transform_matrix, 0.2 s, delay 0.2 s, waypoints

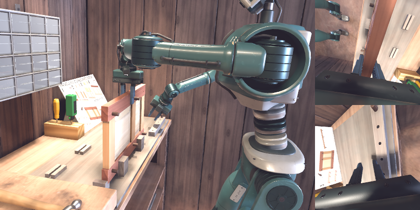R 475 -495 852, 51 -30 -81, -85 -7 -52, 30. L 495 -73 1035, 0 0 -100, 100 -1 0, 24. Base. Camera 191 906 1279, 18 -95 -24, -98 -20 5
right matrix: -0.098 -0.853 0.512 0.475 -0.952 -0.069 -0.297 -0.495 0.289 -0.517 -0.806 0.852; gripper: 0.030
left matrix: 0.015 1.000 0.001 0.495 1.000 -0.015 -0.003 -0.073 -0.003 0.001 -1.000 1.035; gripper: 0.024
base: 0.000 0.000 0.000

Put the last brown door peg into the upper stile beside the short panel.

right matrix: -0.052 -0.966 0.253 0.468 -0.959 -0.022 -0.282 -0.577 0.278 -0.257 -0.926 0.867
left matrix: 0.013 1.000 -0.004 0.496 1.000 -0.013 0.003 -0.074 0.003 -0.004 -1.000 1.035; gripper: 0.000
base: 0.000 0.000 0.001
